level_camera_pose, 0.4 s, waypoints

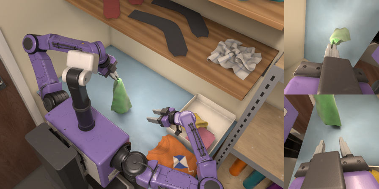R 96 1027 727, -72 53 45, 54 0 84, 48. L -101 867 846, 33 92 20, -53 36 -77, 4. Base. Camera 1189, 3 76 65, 100 -4 0
R524757432428553545554500584048 L475717462533592520447536423004 B500500500

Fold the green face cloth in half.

R522756433429552547555500583045 L474715462529594520473528408006
